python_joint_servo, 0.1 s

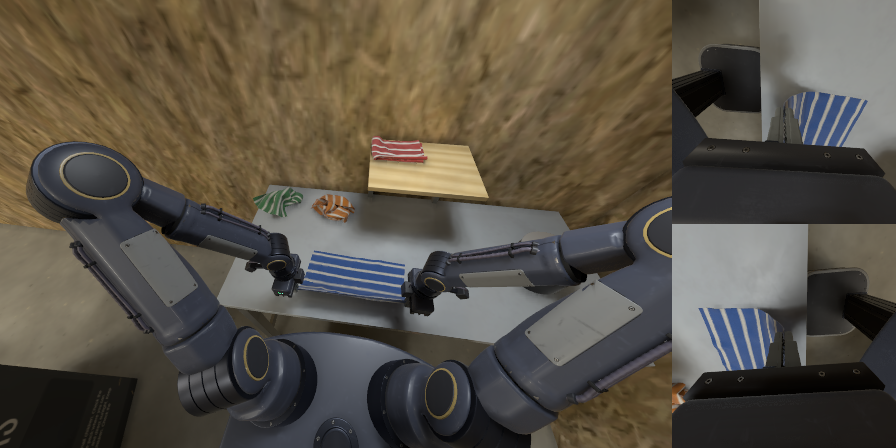R joints 16 29 23 138 -64 31 -27, 302 -173 119, 2 5 -100, -100 -1 -2, 2. L joints 22 30 28 138 -67 33 -24, 300 178 118, 2 -5 -100, 100 0 2, 2. Torso joints 585. Base. Head 8 52. Camera 47 10 792, 61 9 -79, 14 -99 0
right.servo_j([0.274, 0.504, 0.395, 2.404, -1.109, 0.546, -0.465])
right.gripper.move(0.002)
left.servo_j([0.378, 0.517, 0.489, 2.413, -1.170, 0.583, -0.424])
left.gripper.move(0.002)
torso.move(0.585)
base.move(0.000, 0.000, 0.000)
head.move(0.140, 0.907)

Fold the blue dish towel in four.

right.servo_j([0.232, 0.533, 0.329, 2.463, -1.233, 0.493, -0.333])
right.gripper.move(0.000)
left.servo_j([0.346, 0.542, 0.431, 2.472, -1.292, 0.540, -0.292])
left.gripper.move(0.000)
torso.move(0.584)
head.move(0.138, 0.907)
